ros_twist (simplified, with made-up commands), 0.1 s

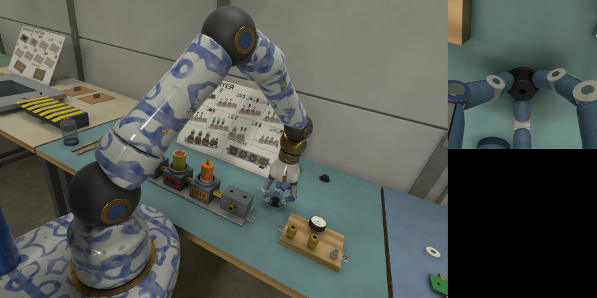R 487 -214 18, 0 0 -100, 27 96 0, 23, tips 0 -18 146, 18 10 147, -18 10 147. Base. Camera -152 -301 510, 80 36 -48, 47 -87 13

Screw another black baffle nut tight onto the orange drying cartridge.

twist: {linear: {x: 0.000, y: 0.000, z: 0.000}, angular: {x: 0.00, y: 0.00, z: 0.00}}
gripper: {position: 0.008}
thumb: {thumb_x: 0.000, thumb_y: 0.014, thumb_z: -0.003}
index: {index_x: -0.010, index_y: 0.000, index_z: 0.000}
middle: {middle_x: 0.010, middle_y: 0.000, middle_z: -0.009}
cmd_vel: {linear: {x: 0.000, y: 0.000}, angular: {z: 0.00}}
